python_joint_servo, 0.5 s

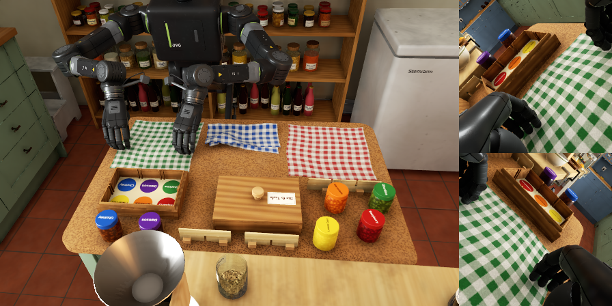R joints 88 33 -74 92 54 -72 45, 621 -108 879, 4 1 -100, 97 23 4, 41, tips 15 19 124, 21 75 126, 4 75 126, -13 75 122, -27 77 109. L joints 86 30 -71 89 54 -72 40, 628 88 877, 3 -1 -100, -96 29 -3, 42, tips 15 -18 125, 21 -75 125, 4 -75 125, -12 -75 122, -28 -77 109. Torso joints 191. Base. Camera 1470 339 1590, -75 -10 -66, -10 99 -3
right.servo_j([1.541, 0.584, -1.287, 1.614, 0.946, -1.257, 0.789])
right.gripper.move(0.041)
right.move_thumb(0.015, 0.019, 0.124)
right.move_index(0.021, 0.075, 0.126)
right.move_middle(0.004, 0.075, 0.126)
right.move_ring(-0.013, 0.075, 0.122)
right.move_little(-0.027, 0.077, 0.109)
left.servo_j([1.509, 0.519, -1.235, 1.552, 0.942, -1.264, 0.707])
left.gripper.move(0.042)
left.move_thumb(0.015, -0.018, 0.125)
left.move_index(0.021, -0.075, 0.125)
left.move_middle(0.004, -0.075, 0.125)
left.move_ring(-0.012, -0.075, 0.122)
left.move_little(-0.028, -0.077, 0.109)
torso.move(0.191)
base.move(0.000, 0.000, 0.000)

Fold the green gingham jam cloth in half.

right.servo_j([1.538, 0.584, -1.287, 1.614, 0.944, -1.256, 0.789])
right.gripper.move(0.042)
right.move_thumb(0.015, 0.018, 0.124)
right.move_index(0.021, 0.074, 0.126)
right.move_middle(0.004, 0.074, 0.125)
right.move_little(-0.027, 0.078, 0.109)
left.servo_j([1.506, 0.518, -1.234, 1.551, 0.939, -1.261, 0.706])
left.move_ring(-0.012, -0.076, 0.122)
